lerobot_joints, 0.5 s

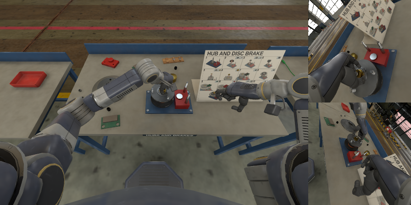R joints 89 54 -66 113 83 -91 -31, 381 -309 207, 0 0 -100, 70 71 1, 28, tips 17 17 107, 16 77 107, 6 43 74, -10 41 66, -21 40 59. L joints 13 56 -69 88 39 -72 23, 510 -61 142, 0 0 -100, -76 65 0, 18, tips 15 -24 124, 15 -71 125, 7 -43 74, -10 -40 65, -21 -39 60. Torso joints 627. Base. Head 0 57. Camera 103 -1 655, 54 0 -84, 0 -100 0
{"right_j1.pos": 89.4, "right_j2.pos": 54.1, "right_j3.pos": -65.6, "right_j4.pos": 113.3, "right_j5.pos": 83.0, "right_j6.pos": -91.4, "right_j7.pos": -31.3, "right_grip.pos": 29, "right_thumb_x.pos": 16.6, "right_thumb_y.pos": 17.0, "right_thumb_z.pos": 106.5, "right_index_x.pos": 16.5, "right_index_y.pos": 76.7, "right_index_z.pos": 107.2, "right_middle_x.pos": 6.0, "right_middle_y.pos": 43.4, "right_middle_z.pos": 73.9, "right_ring_x.pos": -9.5, "right_ring_y.pos": 40.5, "right_ring_z.pos": 66.1, "right_little_x.pos": -21.4, "right_little_y.pos": 39.6, "right_little_z.pos": 59.2, "left_j1.pos": 13.5, "left_j2.pos": 56.1, "left_j3.pos": -69.0, "left_j4.pos": 88.3, "left_j5.pos": 39.3, "left_j6.pos": -72.0, "left_j7.pos": 22.9, "left_grip.pos": 19, "left_thumb_x.pos": 14.6, "left_thumb_y.pos": -23.8, "left_thumb_z.pos": 124.3, "left_index_x.pos": 14.7, "left_index_y.pos": -70.8, "left_index_z.pos": 125.5, "left_middle_x.pos": 6.6, "left_middle_y.pos": -43.5, "left_middle_z.pos": 74.0, "left_ring_x.pos": -10.1, "left_ring_y.pos": -39.9, "left_ring_z.pos": 65.5, "left_little_x.pos": -21.4, "left_little_y.pos": -38.7, "left_little_z.pos": 59.6, "t1.pos": 627.1, "forward.pos": 0.0, "left.pos": 0.0, "turn_left.pos": 0.0, "pan.pos": 0.1, "tilt.pos": 57.3}

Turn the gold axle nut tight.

{"right_j1.pos": 89.4, "right_j2.pos": 54.1, "right_j3.pos": -65.5, "right_j4.pos": 113.2, "right_j5.pos": 83.1, "right_j6.pos": -91.4, "right_j7.pos": -31.4, "right_grip.pos": 30, "right_thumb_x.pos": 16.5, "right_thumb_y.pos": 16.7, "right_thumb_z.pos": 106.4, "right_index_x.pos": 16.5, "right_index_y.pos": 76.8, "right_index_z.pos": 107.1, "right_middle_x.pos": 6.0, "right_middle_y.pos": 43.5, "right_middle_z.pos": 73.2, "right_ring_x.pos": -9.5, "right_ring_y.pos": 40.3, "right_ring_z.pos": 65.8, "right_little_x.pos": -21.2, "right_little_y.pos": 39.5, "right_little_z.pos": 58.4, "left_j1.pos": 17.1, "left_j2.pos": 56.0, "left_j3.pos": -67.5, "left_j4.pos": 86.7, "left_j5.pos": 42.0, "left_j6.pos": -71.0, "left_j7.pos": 17.1, "left_grip.pos": 18, "left_thumb_x.pos": 14.8, "left_thumb_y.pos": -24.2, "left_thumb_z.pos": 124.8, "left_index_x.pos": 14.8, "left_index_y.pos": -68.6, "left_index_z.pos": 125.3, "left_middle_x.pos": 6.1, "left_middle_y.pos": -43.5, "left_middle_z.pos": 73.7, "left_ring_x.pos": -10.2, "left_ring_y.pos": -39.9, "left_ring_z.pos": 65.3, "left_little_x.pos": -21.0, "left_little_y.pos": -38.7, "left_little_z.pos": 59.6, "t1.pos": 627.1, "forward.pos": -0.1, "left.pos": -0.1, "turn_left.pos": 0.0, "pan.pos": 0.1, "tilt.pos": 57.2}
